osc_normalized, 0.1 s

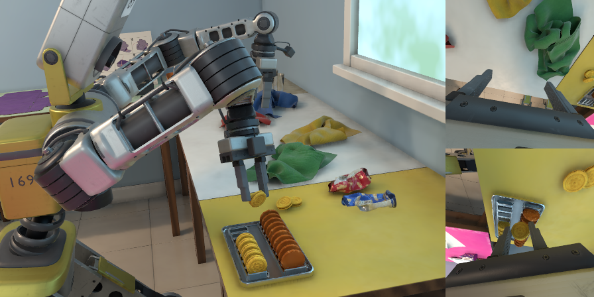R 376 -94 88, 4 -40 -91, 91 40 -14, 36. L 490 309 181, -14 0 -99, 4 -100 0, 110. Base. Camera 194 -941 514, 13 93 -35, 98 -17 -7

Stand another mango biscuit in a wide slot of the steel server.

[-0.052, -0.047, -0.032, -0.132, -0.078, -0.128, 0.40, 0.000, 0.000, 0.000, 0.000, 0.000, 0.000, -1.00, 0.000, 0.000, 0.000]
